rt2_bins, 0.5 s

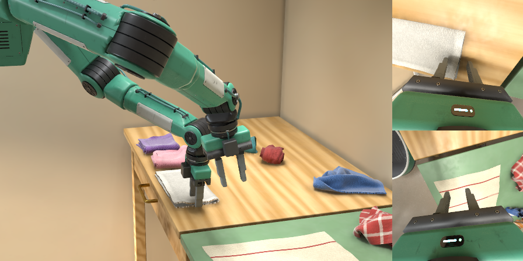R 587 -302 317, 20 -1 -98, 98 -5 20, 39. L 559 -64 168, 0 16 -99, 0 -99 -16, 47. Base. Camera 153 -1532 846, 25 92 -30, 96 -27 0

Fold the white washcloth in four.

0 128 128 128 128 128 128 165 127 129 123 128 128 128 146 128 128 128
